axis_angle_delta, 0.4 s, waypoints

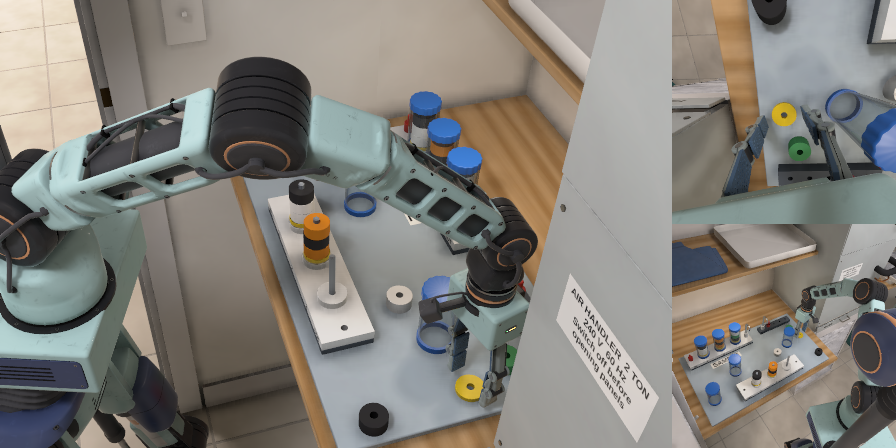R 593 13 48, 0 0 -100, -56 83 0, 60. Base. Camera 430 -692 989, -4 73 -68, 100 6 1

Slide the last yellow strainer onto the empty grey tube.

position: 0.1 0.0 -1.1; rotation: -0.01 -0.99 0.15 0.1
base: 0.0 0.0 0.0
